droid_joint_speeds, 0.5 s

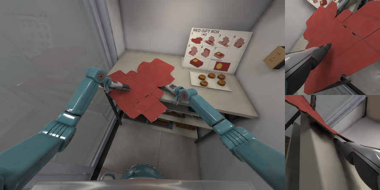R joints 42 25 -38 72 47 -26 -20, 660 -174 753, 41 11 -91, 74 53 40, 29, tips 55 104 75, 27 141 100, 5 153 102. L joints 46 17 -25 87 36 -88 -12, 562 164 810, -15 12 -98, -76 62 19, 31, tips 55 -104 75, 27 -143 97, 4 -156 99. Torso joints 255. Base. Head 0 50. Camera 165 0 1304, 64 0 -77, 0 -100 0

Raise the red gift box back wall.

[0.00, 0.00, 0.00, 0.00, 0.00, 0.00, 0.00, 0.71, 0.000, 0.000, 0.000, -0.001, 0.001, -0.001, 0.000, 0.000, 0.000, -0.01, -0.01, -0.01, -0.04, -0.01, 0.04, -0.02, 0.70, 0.000, 0.000, 0.000, 0.000, 0.000, 0.000, 0.001, 0.002, 0.003, 0.000, 0.000, 0.000, 0.000, 0.00, 0.00]
